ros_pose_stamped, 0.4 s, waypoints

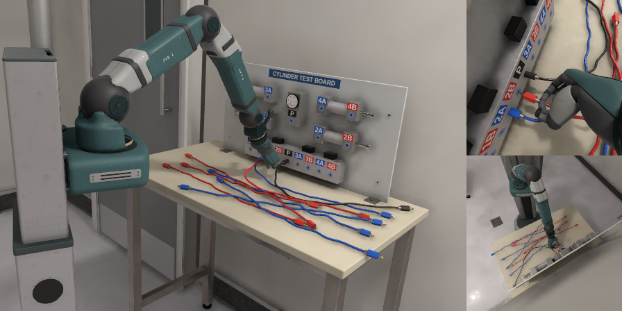R 661 253 898, 34 73 -59, 32 -68 -66, 0, tips 18 36 107, 19 50 109, 6 45 62. Base. Camera -114 -1030 1396, 42 85 -31, 90 -43 5
pose: {position: {x: 0.6612, y: 0.2525, z: 0.8979}, orientation: {x: -0.889, y: -0.083, z: -0.226, w: 0.390}}
gripper: {position: 0.0000}
thumb: {thumb_x: 0.0183, thumb_y: 0.0361, thumb_z: 0.1073}
index: {index_x: 0.0193, index_y: 0.0498, index_z: 0.1085}
middle: {middle_x: 0.0064, middle_y: 0.0451, middle_z: 0.0620}
base: {forward: 0.0000, left: 0.0000, turn_left: 0.000}

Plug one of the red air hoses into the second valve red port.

pose: {position: {x: 0.6667, y: 0.2548, z: 0.8974}, orientation: {x: -0.889, y: -0.082, z: -0.227, w: 0.389}}
gripper: {position: 0.0001}
thumb: {thumb_x: 0.0193, thumb_y: 0.0501, thumb_z: 0.0993}
index: {index_x: 0.0224, index_y: 0.0358, index_z: 0.0976}
middle: {middle_x: 0.0064, middle_y: 0.0448, middle_z: 0.0623}
base: {forward: 0.0001, left: 0.0000, turn_left: 0.000}
